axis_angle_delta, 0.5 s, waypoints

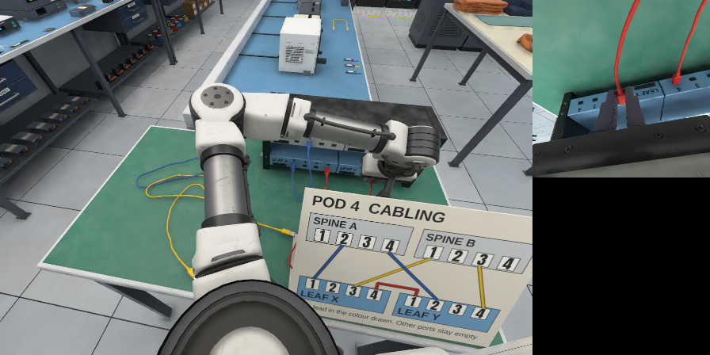R 591 -372 109, 40 -15 -90, 35 94 0, 13. Base. Head -10 50. Camera 246 -14 595, 63 -11 -77, -18 -98 0

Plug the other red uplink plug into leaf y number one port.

position: 2.6 -1.0 -5.6; rotation: -0.83 0.45 0.33 0.1; gripper: 0.0
base: 0.0 0.0 0.0
